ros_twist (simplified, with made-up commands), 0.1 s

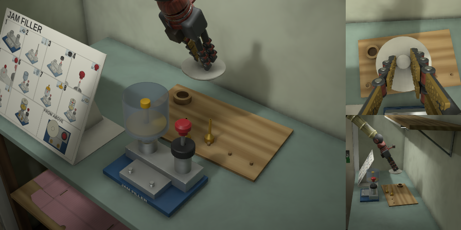R 874 72 244, 50 13 -86, 27 -96 1, 26. Camera 282 -686 810, 44 66 -62, 83 -55 0

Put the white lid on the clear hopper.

twist: {linear: {x: -0.209, y: -0.038, z: 0.092}, angular: {x: 0.08, y: -0.01, z: 0.14}}
gripper: {position: 0.019}
